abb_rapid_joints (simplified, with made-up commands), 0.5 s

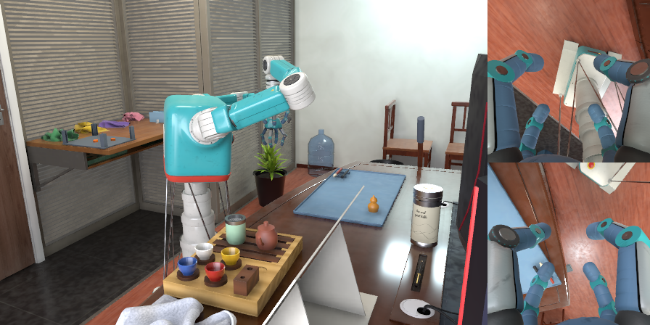R joints 105 55 -55 122 121 -101 20, 312 -136 280, -1 0 -100, 24 97 0, 51, tips 0 -32 123, 32 0 123, 0 32 123, -32 0 123. L joints 74 62 -58 120 -89 96 42, 403 222 107, 0 1 -100, 86 -51 0, 68, tips 0 41 123, 41 0 123, 0 -41 123, -41 0 123. Torso joints 330. Base. Camera -112 -1718 564, 18 95 -26, 98 -19 -3
T_ROB_R: MoveAbsJ [105.3,55.5,-55.4,121.8,121.1,-101.3,19.6], v10, fine, tool0;
T_ROB_R: g_MoveTo 50.9;
T_ROB_R: Set_thumb [0.0,-32.2,123.0];
T_ROB_R: Set_index [32.0,0.0,122.9];
T_ROB_R: Set_middle [0.0,32.0,122.9];
T_ROB_R: Set_ring [-32.0,0.0,122.9];
T_ROB_L: MoveAbsJ [73.9,61.8,-57.8,120.2,-89.1,96.3,42.3], v10, fine, tool0;
T_ROB_L: g_MoveTo 67.9;
T_ROB_L: Set_thumb [0.0,40.7,122.5];
T_ROB_L: Set_index [40.6,0.0,122.8];
T_ROB_L: Set_middle [0.0,-40.6,122.5];
T_ROB_L: Set_ring [-40.9,0.0,122.8];
Set_torso [330.2];
Set_base [0.0,0.0,0.0];

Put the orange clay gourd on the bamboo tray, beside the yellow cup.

T_ROB_R: MoveAbsJ [96.9,63.2,-55.5,121.5,115.2,-102.1,8.7], v150, fine, tool0;
T_ROB_R: g_MoveTo 51.1;
T_ROB_R: Set_thumb [0.0,-32.1,123.5];
T_ROB_R: Set_index [32.3,0.0,123.0];
T_ROB_R: Set_middle [0.0,32.3,123.0];
T_ROB_R: Set_ring [-32.3,0.0,123.0];
T_ROB_L: MoveAbsJ [74.0,61.7,-57.8,120.2,-89.1,96.4,42.4], v10, fine, tool0;
T_ROB_L: g_MoveTo 68.3;
T_ROB_L: Set_thumb [0.0,40.9,122.6];
T_ROB_L: Set_index [41.0,0.0,122.9];
T_ROB_L: Set_middle [0.0,-41.0,122.6];
T_ROB_L: Set_ring [-40.7,0.0,122.9];
Set_base [-0.1,-0.1,0.1];
